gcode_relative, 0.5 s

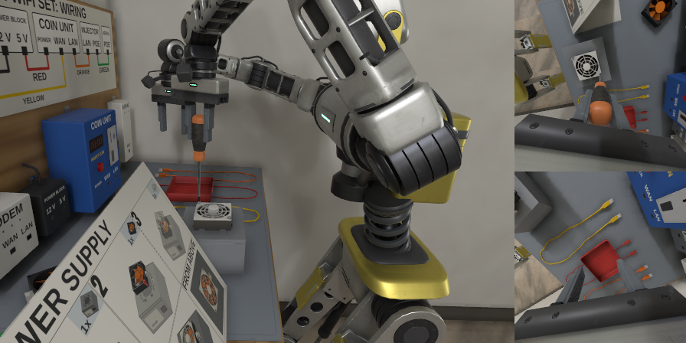R 474 -296 234, 0 0 -100, 94 -34 0, 59. L 366 -64 277, 0 -1 -100, 92 -40 1, 29. Base. Camera 263 622 447, -4 -94 -34, -100 2 6

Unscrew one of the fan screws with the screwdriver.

T2 G91 G1 X-0.3 Y-0.6 Z9.5 A0.5 B0.1 C-18.5 S0.1
